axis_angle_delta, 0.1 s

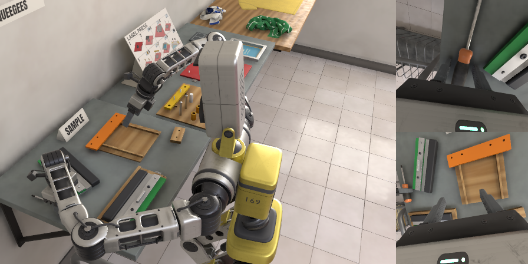R 426 -135 1023, 40 9 -91, -4 -99 -12, 80. L 520 201 866, 0 0 -100, -9 -100 0, 50. Base. Camera -77 853 1861, 19 -75 -63, -96 -29 5

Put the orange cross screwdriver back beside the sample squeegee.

right position: 0.0 0.0 0.0
left position: 0.0 0.0 -0.1; rotation: -0.73 -0.66 -0.19 0.1
base: 0.0 0.0 0.0
